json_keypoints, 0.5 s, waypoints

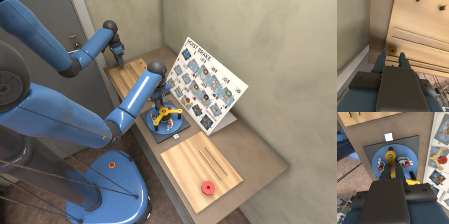R 456 -11 89, 0 0 -100, 100 0 0, 17. L 418 438 60, 0 0 -100, 8 -100 0, 38. Base. Camera 210 -524 790, 30 52 -80, 86 -51 -1
{"right": {"points": [456.0, -11.4, 209.0, 437.1, -11.2, 89.1, 474.6, -11.1, 89.0]}, "left": {"points": [418.4, 438.2, 180.0, 420.7, 409.2, 60.0, 416.2, 467.1, 60.0]}, "base": [0.0, 0.0, 0.000]}

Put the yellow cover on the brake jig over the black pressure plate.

{"right": {"points": [455.4, -10.9, 193.3, 440.8, -11.0, 73.4, 469.8, -10.9, 73.3]}, "left": {"points": [418.4, 438.4, 179.8, 420.7, 409.3, 59.8, 416.2, 467.3, 59.8]}}
